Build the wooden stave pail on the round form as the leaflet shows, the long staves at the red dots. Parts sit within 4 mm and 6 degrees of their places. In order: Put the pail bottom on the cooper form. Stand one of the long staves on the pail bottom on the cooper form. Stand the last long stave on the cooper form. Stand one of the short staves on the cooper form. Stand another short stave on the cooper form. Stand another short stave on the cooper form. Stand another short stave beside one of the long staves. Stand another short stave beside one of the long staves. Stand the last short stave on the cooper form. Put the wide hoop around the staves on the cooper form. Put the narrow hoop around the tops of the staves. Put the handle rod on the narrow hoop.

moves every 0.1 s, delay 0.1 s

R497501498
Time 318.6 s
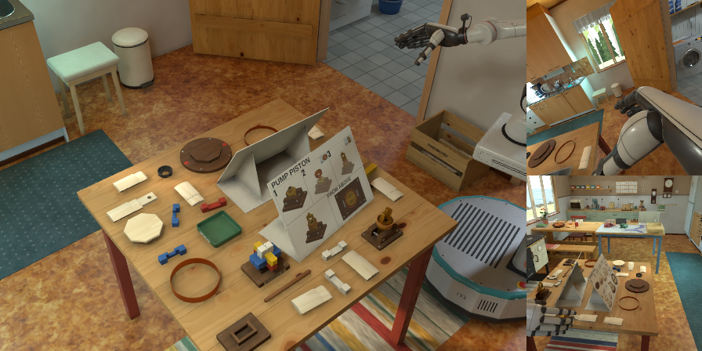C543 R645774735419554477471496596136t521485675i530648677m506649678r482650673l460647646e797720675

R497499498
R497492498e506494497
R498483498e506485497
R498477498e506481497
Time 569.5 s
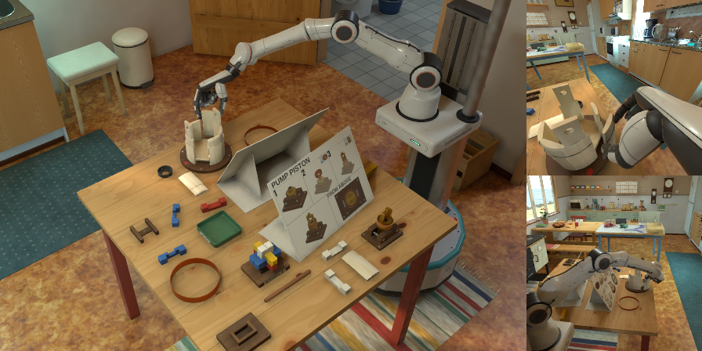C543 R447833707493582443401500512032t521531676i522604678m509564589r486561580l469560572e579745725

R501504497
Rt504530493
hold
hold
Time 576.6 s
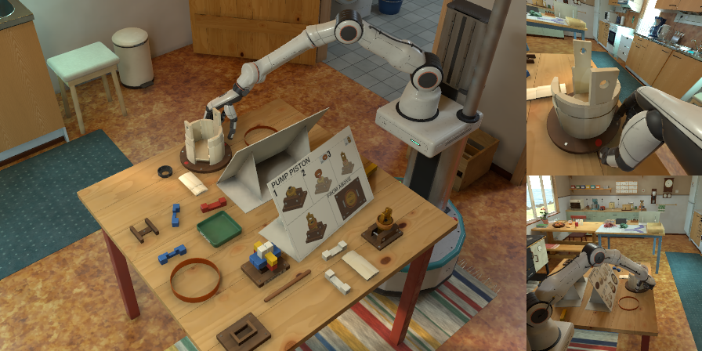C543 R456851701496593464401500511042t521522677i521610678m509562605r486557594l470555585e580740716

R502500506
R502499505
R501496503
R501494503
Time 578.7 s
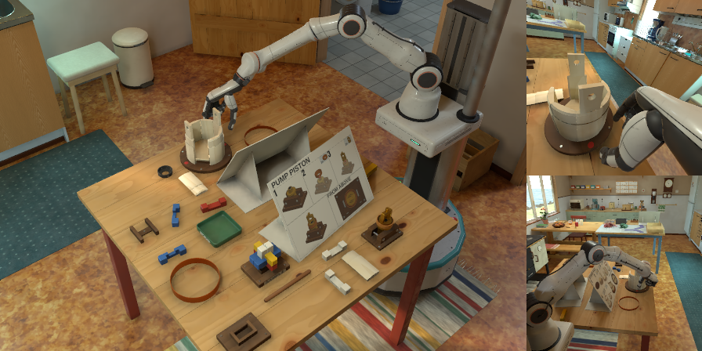C543 R457842705496593464401500510042t521522677i521610678m509562605r486557594l470555585e583736718

R512492511498503497500
R522483517496505494500
R531475519494506490500
R539466512494506487500
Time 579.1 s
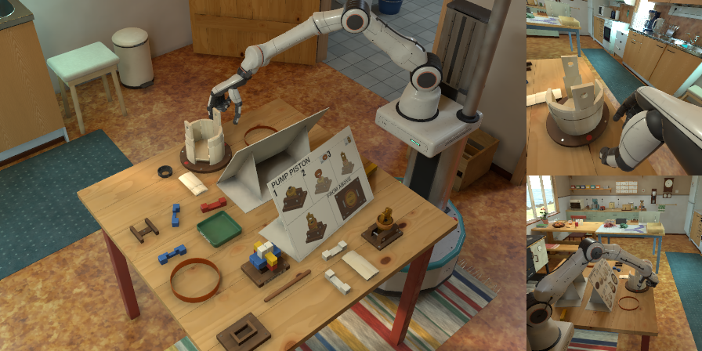C543 R464837711500592460402507516043t521522677i521611678m509562605r486557594l470555585e586731720

R543460501494505485500
R540457483496502484500
R537457467499500484500
R531459454502498485500
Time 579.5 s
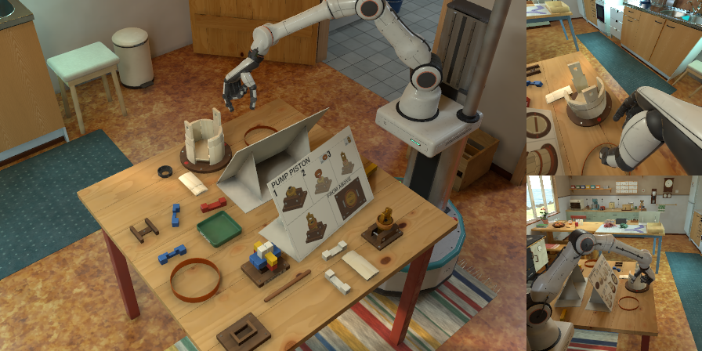C543 R482819707515586452407528522043t521522677i521611678m509562605r486557594l470555585e597719720

R527459446505497487500
R524461441507495490500
R522463438509494493500
R521464436510493496500
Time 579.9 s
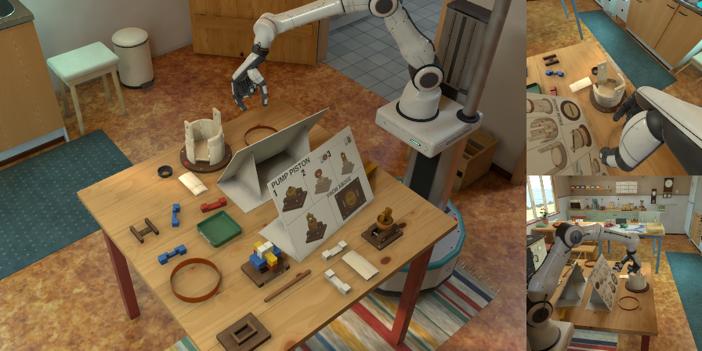C543 R494802685530586459411541522043t521522677i521611678m509562605r486557594l470555585e606711710

R521464435511492498500
R522466435511491500500
R522467434512491503500
R523469433512490505500
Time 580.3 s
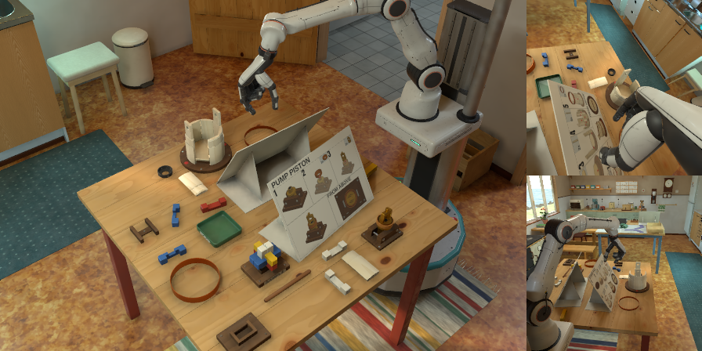C543 R503787658533592478409538519043t521522677i521611678m509562605r486557594l470555585e612708698

R524472432511490506500
R526476432511489508500
R527480432511488509500
R528486430510486509500
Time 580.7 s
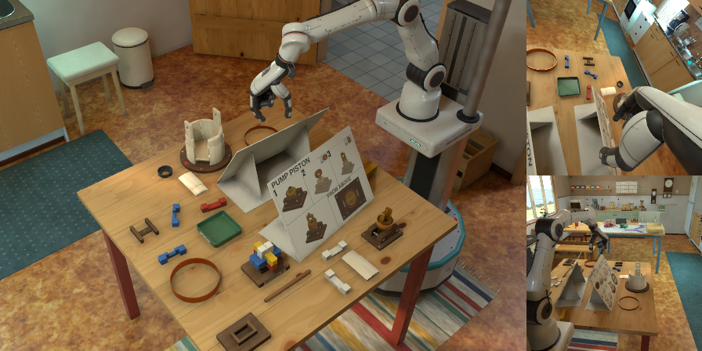C543 R513776629524597500404524511043t521522677i521611678m509562605r486557594l470555585e617707686

R529493430510486509500
R530503432509486510500
R531510432508485509500
R532518435508486508500
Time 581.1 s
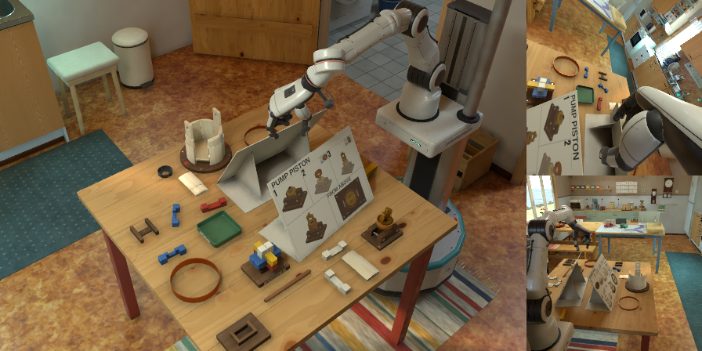C543 R524774600508598519401509493043t521522677i521611678m509562605r486557594l470555585e622710673

R533525439507487507500
R534532443506487506500
R534536448505487506500
R535541452505488505500
